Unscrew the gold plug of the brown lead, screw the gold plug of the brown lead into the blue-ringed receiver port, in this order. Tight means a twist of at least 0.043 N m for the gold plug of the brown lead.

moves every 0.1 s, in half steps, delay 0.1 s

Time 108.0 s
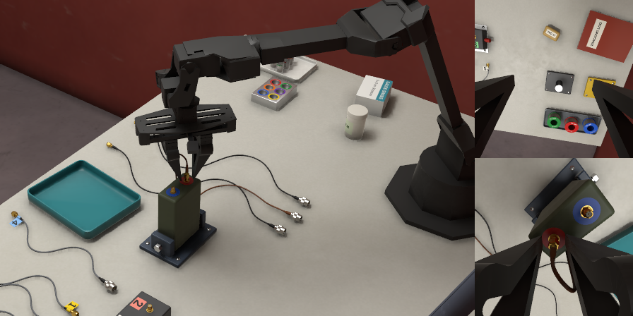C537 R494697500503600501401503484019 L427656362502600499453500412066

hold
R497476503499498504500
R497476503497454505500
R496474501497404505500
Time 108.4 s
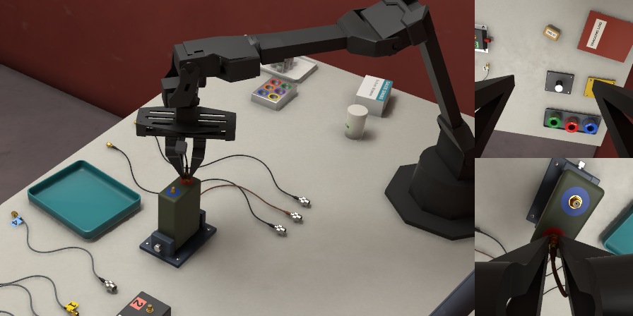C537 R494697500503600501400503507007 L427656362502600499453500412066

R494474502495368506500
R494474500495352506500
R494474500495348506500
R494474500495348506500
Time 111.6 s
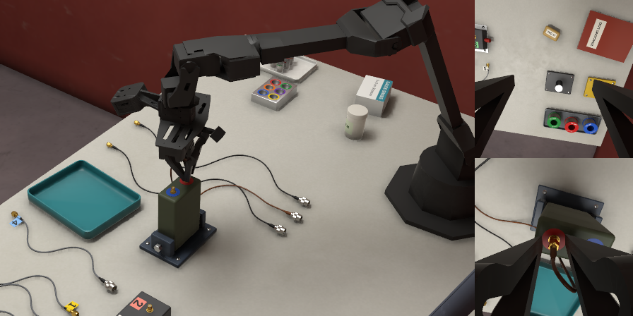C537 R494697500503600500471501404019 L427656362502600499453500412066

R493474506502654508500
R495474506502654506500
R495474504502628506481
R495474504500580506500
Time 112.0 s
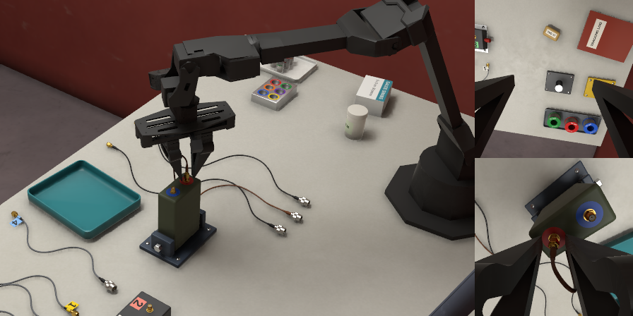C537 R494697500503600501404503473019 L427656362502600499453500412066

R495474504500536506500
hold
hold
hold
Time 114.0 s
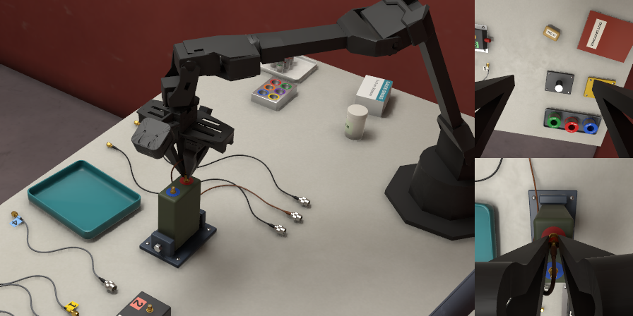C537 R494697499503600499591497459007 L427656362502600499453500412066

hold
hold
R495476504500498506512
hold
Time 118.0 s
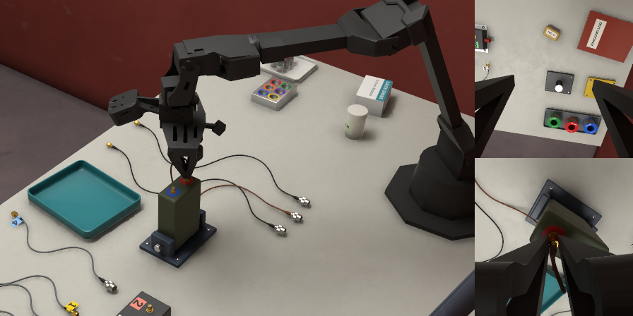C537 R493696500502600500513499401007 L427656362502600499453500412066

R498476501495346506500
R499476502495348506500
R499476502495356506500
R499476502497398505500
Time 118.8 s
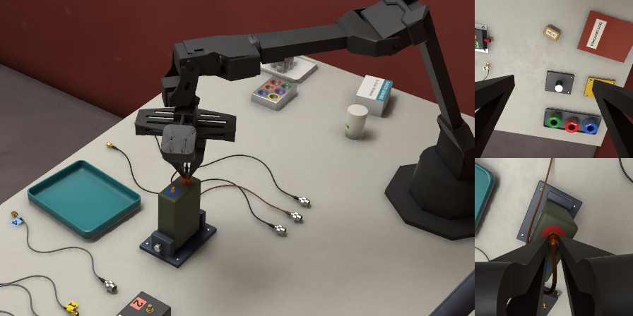C537 R494696499503600499600497491007 L427656362502600499453500412066

hold
hold
hold
R494476502497508505500
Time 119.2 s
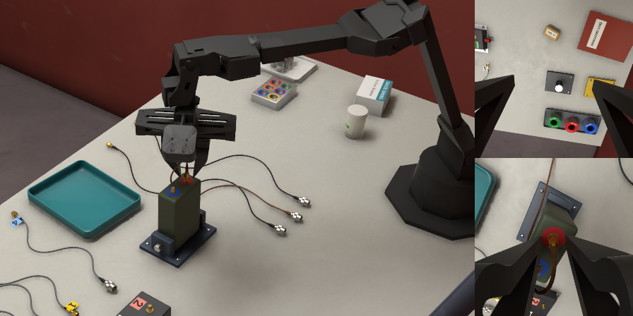C537 R494696499503600499600497492019 L427656362502600499453500412066

R494480502499550504500
R492484502501598504500
R490484503501634504500
R491484505502648506500
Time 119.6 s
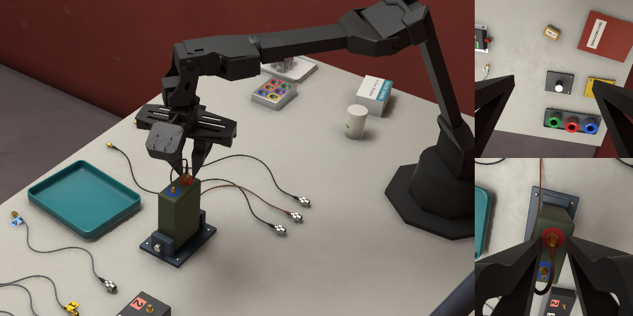C537 R494696499503600499592497460019 L427656362502600499453500412066

R491484505502654506500
R493484504504654505500
R495484506503654503500
R498486507503654503500
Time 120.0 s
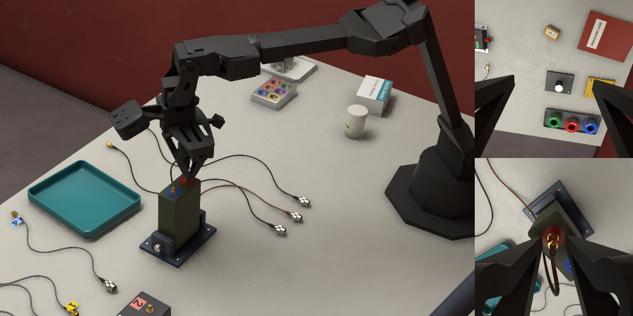C537 R493696499502600500526499404019 L427656362502600499453500412066

R498486507503654503500
R498486507503654503500
R497486505503654503500
R497486505503654503500
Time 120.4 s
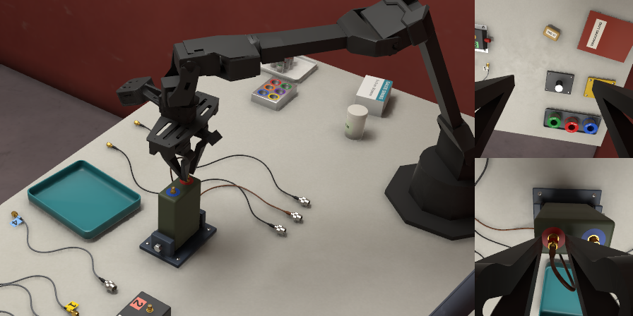C537 R494696500502600500451501413019 L427656362502600499453500412066

R497482505503654503500
R497478505502646506481
R497478505502604506500
R497478503500556506500
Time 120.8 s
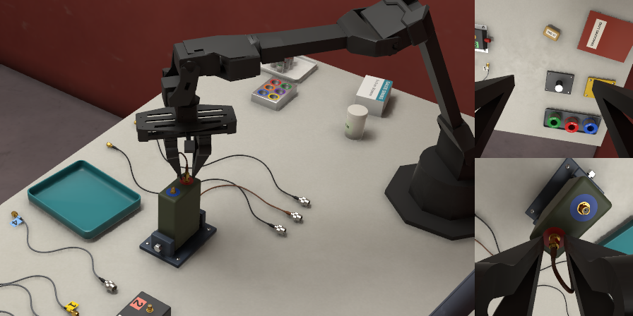C537 R494696500503600501400503493012 L427656362502600499453500412066

hold
R497478503500498506500
R495478504497454505500
R493478504497404505500
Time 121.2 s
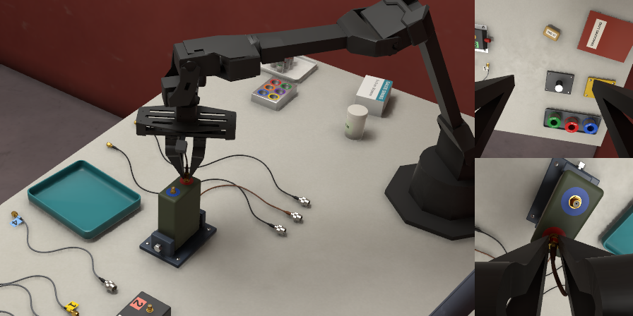C537 R494696500503600501400503505007 L427656362502600499453500412066

R492478502497366505500
R494478500495352506500
R494478500495348506500
R494478500495348506500
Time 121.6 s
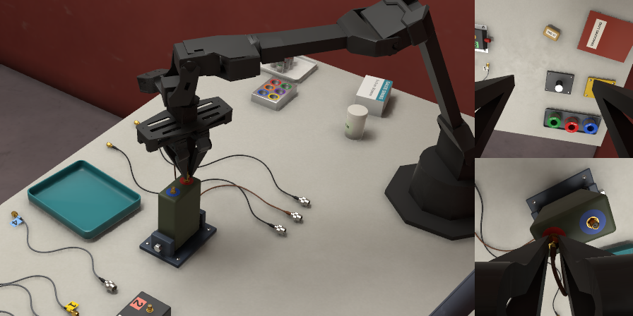C537 R494696500502600501423502436007 L427656362502600499453500412066

R496478499496348507500
R496478499496348507500
R496478499496348507500
R497478497495348506500
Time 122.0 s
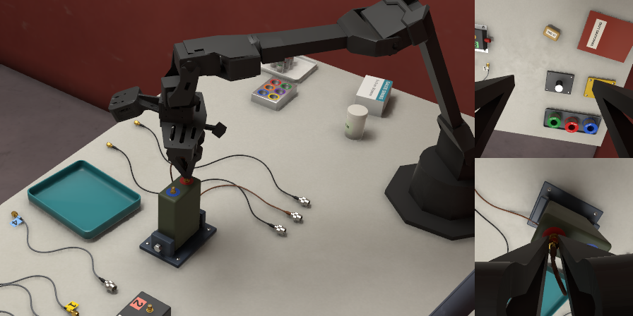C537 R494696500502600500502500400007 L427656362502600499453500412066

R497478497495348506500
R499478498495346506500
R499478498495346506500
R499478498495354506500
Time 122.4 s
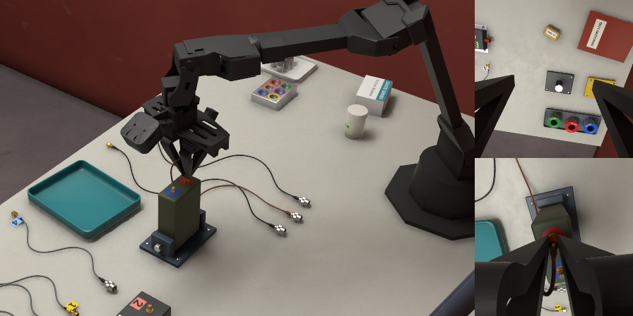C537 R494696499502600499572498431007 L427656362502600499453500412066

R498478499495396506500
hold
hold
hold
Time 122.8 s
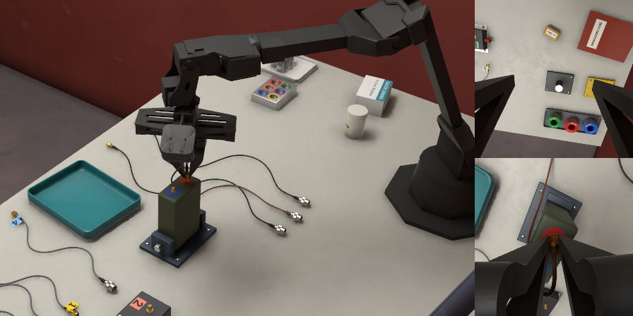C537 R494696499503600499600497490007 L427656362502600499453500412066

R498478499497498505512
hold
hold
hold
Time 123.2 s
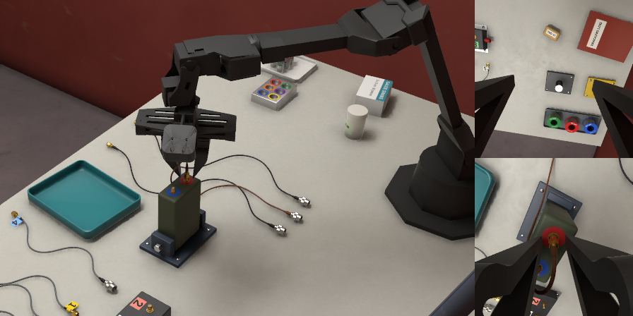C537 R494696499503600499600497491019 L427656362502600499453500412066

R496478501499526504500
R496480501499574504500
R494480502502618506500
R492480502502642506500
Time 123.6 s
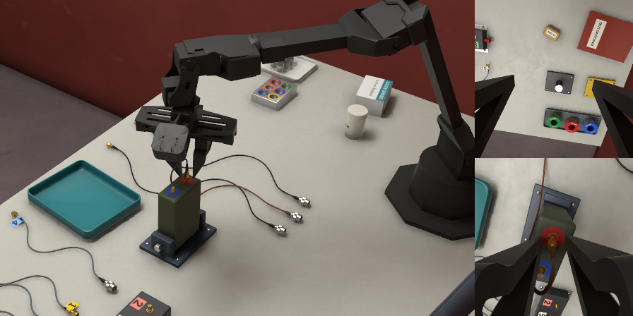C537 R494696499503600499595497469019 L427656362502600499453500412066

R492478502502650506500
R495478504501654504500
R495478504502654506500
R495478506502654506500
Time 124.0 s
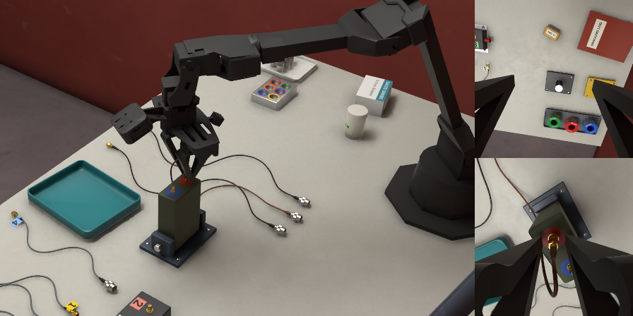C537 R494696499502600499537499407019 L427656362502600499453500412066

R495480506502654506500
R497480505502652506500
R498480507501652504500
R500480506501654504500
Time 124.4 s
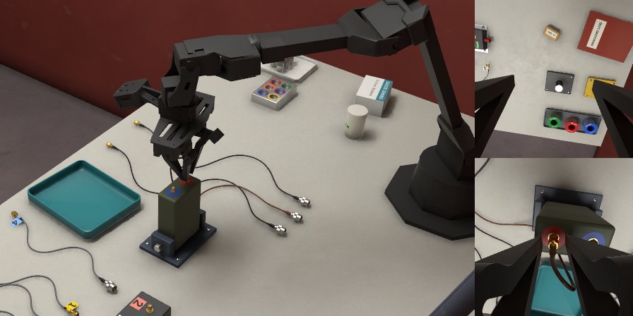C537 R493696500502600500451501413019 L427656362502600499453500412066

R502480506501654504500
R502480506503654503500
R500480506501628504481
R499478504501580504500
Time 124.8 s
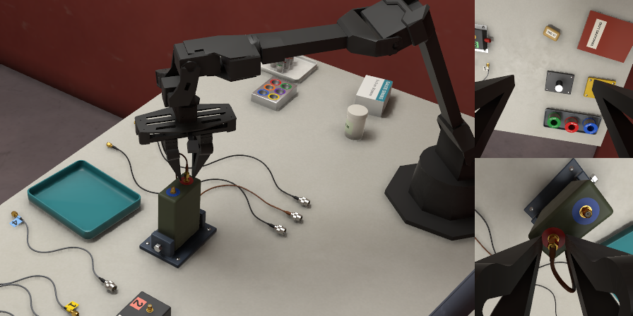C537 R494697500502600501404502473019 L427656362502600499453500412066

hold
hold
hold
hold
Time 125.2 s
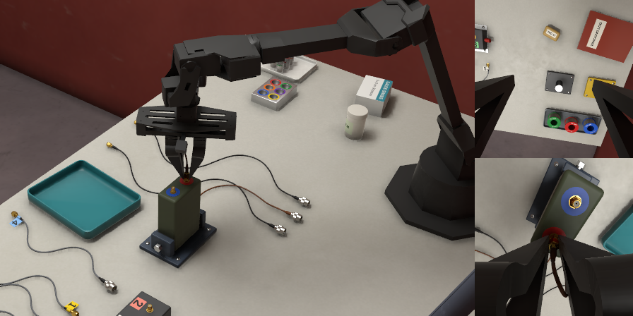C537 R494697500503600501400503507007 L427656362502600499453500412066

R497478505499476504500
R495478504497428505500
R495478504497382505500
R494478502497358505500
R494476502497350505500
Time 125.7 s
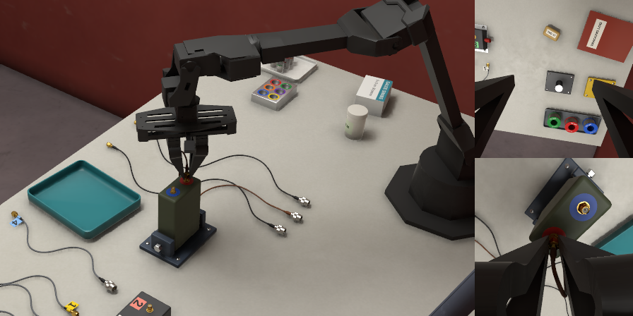C537 R494697500503600501403503474007 L427656362502600499453500412066

R494476500497348505500
R494476500495348506500
R494476500495348506500
R494476500495346506500
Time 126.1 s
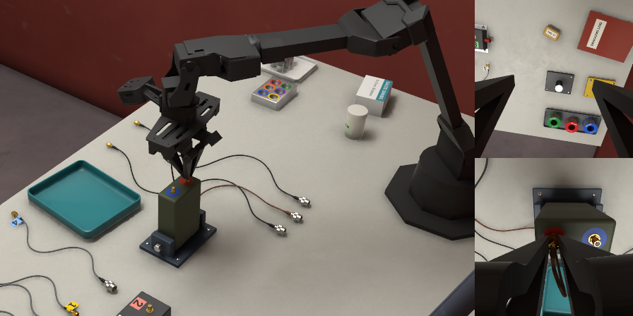C537 R494697500502600501459501409007 L427656362502600499453500412066

R496476499495348506500
R498478499495348506500
R498478499495348506500
R498478499495348506500
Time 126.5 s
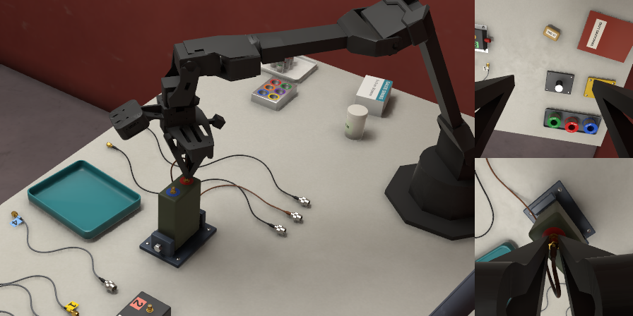C537 R494697499502600500546499411007 L427656362502600499453500412066

R498478499495348506500
R498478501495374506500
R498478501497422505500
hold
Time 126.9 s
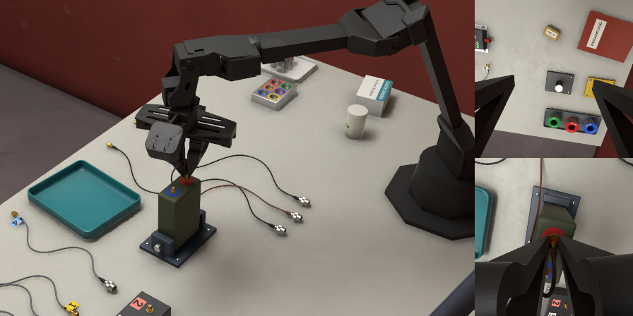C537 R494697499503600499597497477007 L427656362502600499453500412066

R496478501497490505500
hold
hold
R496478501497500505512
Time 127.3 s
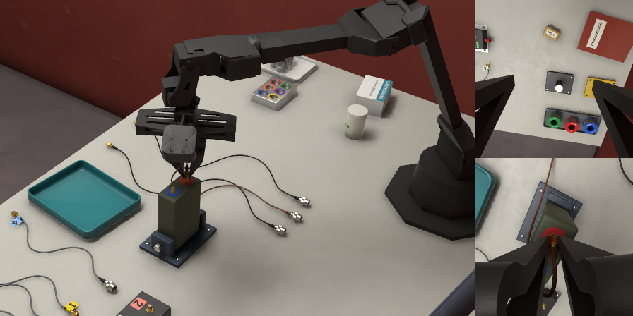C537 R494696499503600499600497491007 L427656362502600499453500412066

hold
hold
hold
R494478502499526504500
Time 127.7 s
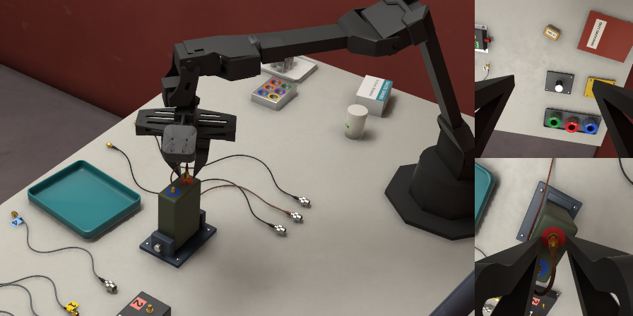C537 R494696499503600499600497492019 L427656362502600499453500412066

R494478502499574504500
R492478502502620506500
R490478503502644506500
R491478505502650506500
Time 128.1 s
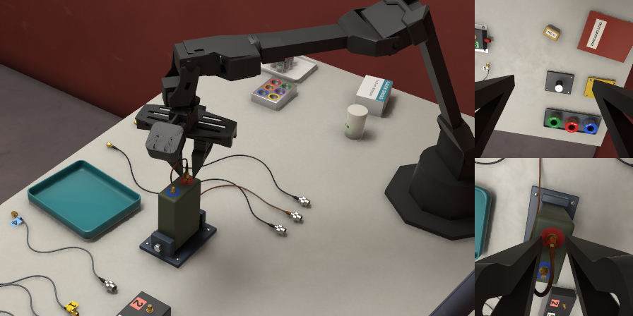C537 R494696499503600499591497459019 L427656362502600499453500412066

R490478503502652506500
R491478505502654506500
R491478505502654506500
R493478504502654506500
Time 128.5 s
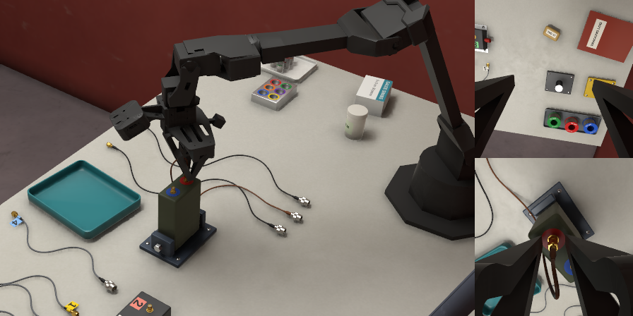C537 R494696499503600500537499407019 L427656362502600499453500412066

R493478504502654506500
R495478506502654506500
R495478506504652505500
R495478506504654505500
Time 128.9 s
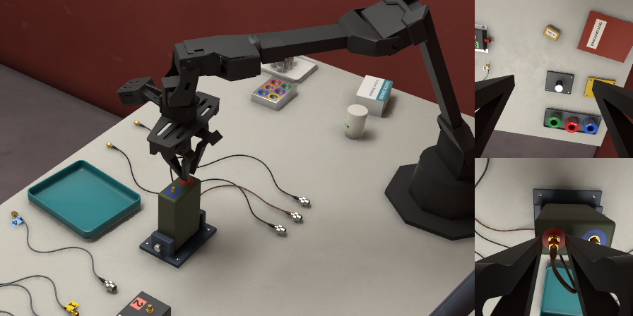C537 R494696500502600500441502419019 L427656362502600499453500412066

R497476505504654505500
R494476502502626506481
R494476502500578506500
hold
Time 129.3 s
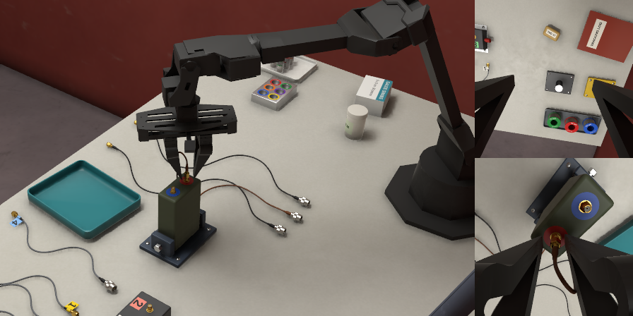C537 R494696500503600501400504493014 L427656362502600499453500412066

hold
hold
hold
R494478502497476505500
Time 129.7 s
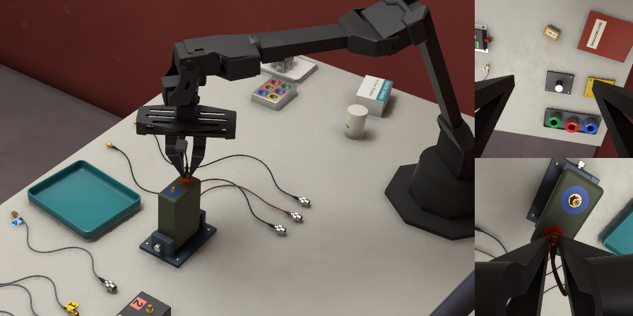C537 R494696500503600501400503507007 L427656362502600499453500412066

R494478502497428505500
R494480500497382505500
R494480500495358506500
R494480500495350506500
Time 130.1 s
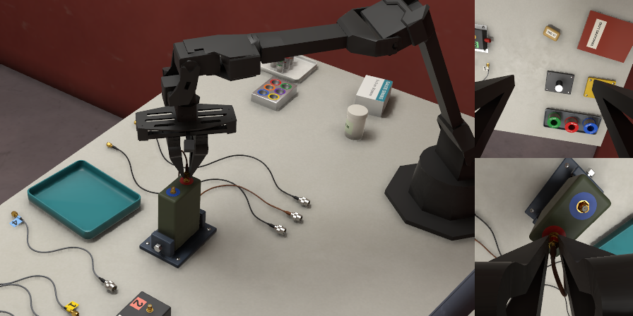C537 R494696500503600501403503474007 L427656362502600499453500412066

R494480500495348506500
R496480499495348506500
R496480499495348506500
R496480499497348505500
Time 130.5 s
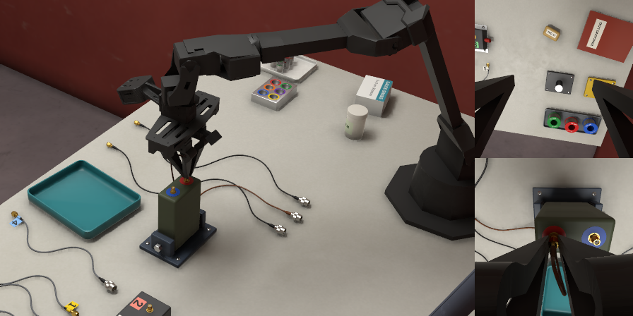C537 R493696500502600500459501409007 L427656362502600499453500412066

R496482499497348505500
R498482499497346505500
R498482501495346506500
R498482501495348506500
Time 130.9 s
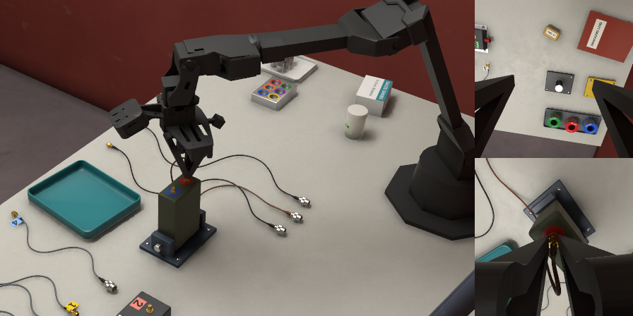C537 R493696499502600500545499411007 L427656362502600499453500412066

R499482502495348506500
R499482502495374506500
R499482502497422505500
hold
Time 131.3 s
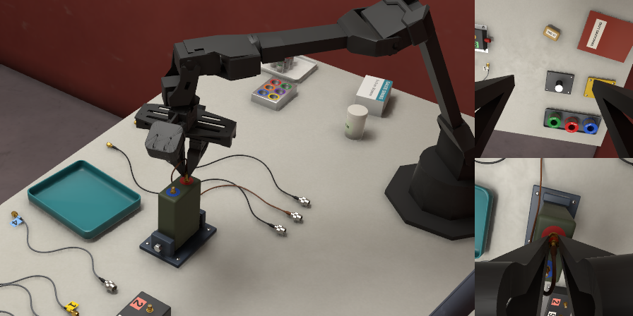C537 R494696499503600499597497477007 L427656362502600499453500412066

hold
R497482503499496504512
hold
hold
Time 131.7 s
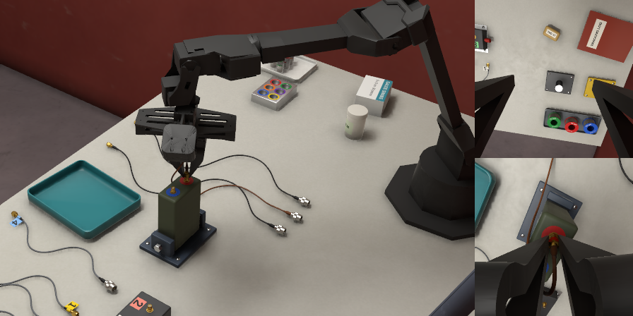C537 R494696499503600499600497491008 L427656362502600499453500412066

hold
R497482503499508504500
R497486503499550504500
R495492504501600502500
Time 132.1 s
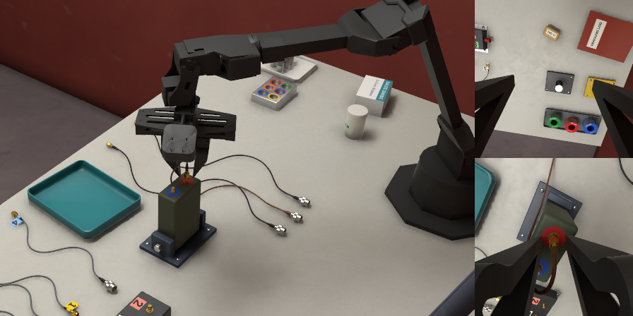C537 R494696499503600499599497490019 L427656362502600499453500412066

R495492504502634501500
R493492506502650501500
R493490506503652503500
R492488507503654503500
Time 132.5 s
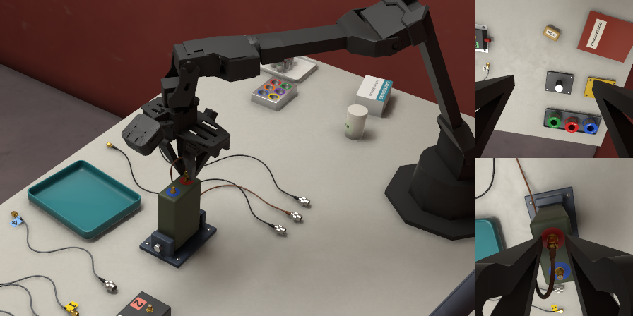C537 R494697499503600499566498425019 L427656362502600499453500412066

R492486509503654503500
R494486508503654503500
R494486508503654503500
R496486507505654503500
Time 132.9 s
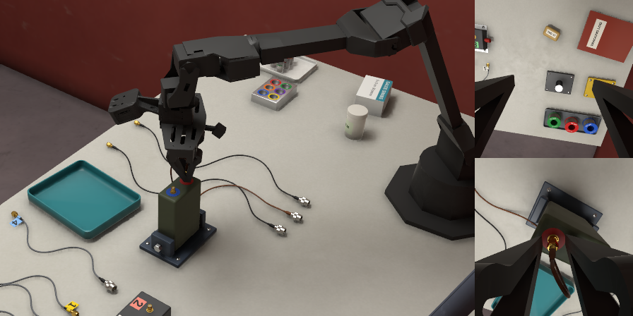C537 R494697500502600500483500402019 L427656362502600499453500412066

R495486506505654503500
R497486505505656503500
R497480503504654505500
R497476503502646508500
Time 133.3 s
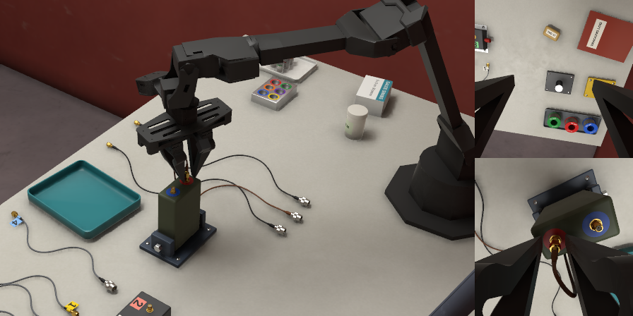C537 R494697500504600501412504453019 L427656362502600499453500412066

R495474504502604508500
R495474504500556506500
hold
hold
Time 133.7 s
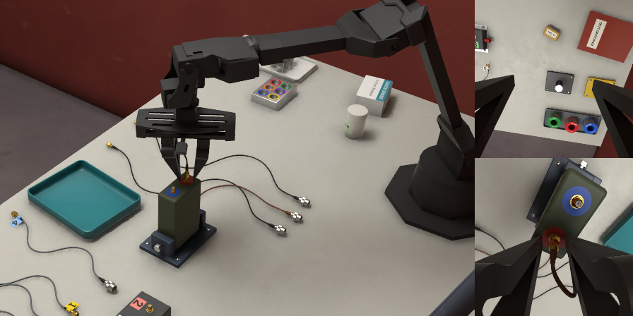C537 R494697500504600501400504506019 L427656362502600499453500412066

hold
R493466504498502509500
R493460504497502511481
R493458504
hold
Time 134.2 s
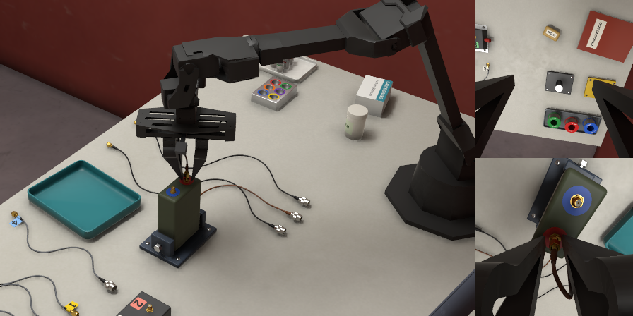C537 R494697500504600501400504507010 L427656362502600499453500412066

hold
R495460504497496511500
R493466504497456509500
R492472502496412507500
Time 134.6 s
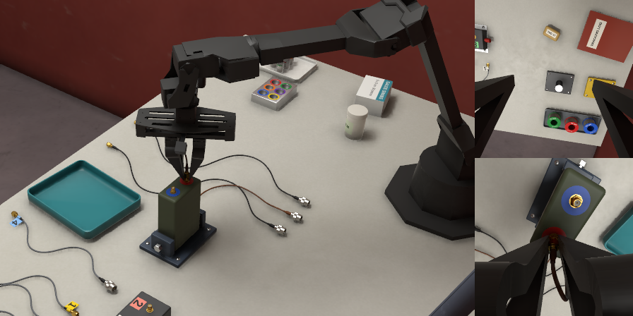C537 R494697500504600501400504505007 L427656362502600499453500412066

R492474502496378507500
R492474502496364507500
R492474500496360507500
R494474500496360507500
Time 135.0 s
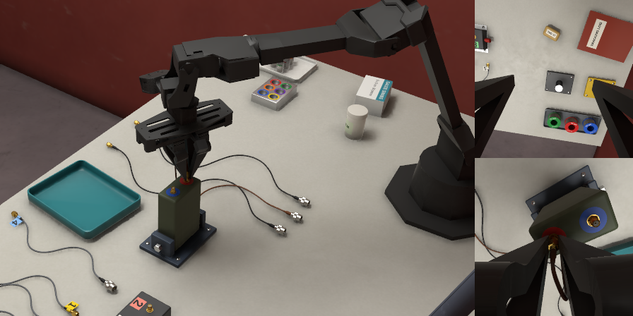C537 R494697500503600501420503440007 L427656362502600499453500412066

R494472500496360507500
R494472500496360507500
R496472499496360507500
R496472499496360507500
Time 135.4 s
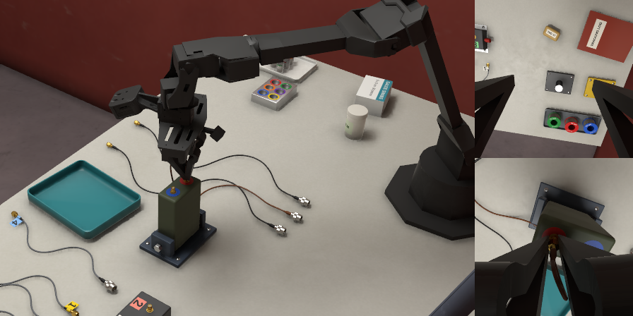C537 R493697500502600500479501402007 L427656362502600499453500412066

R496474501496360507500
R496474501496368507500
R496474501498406507500
R496474501498450507500
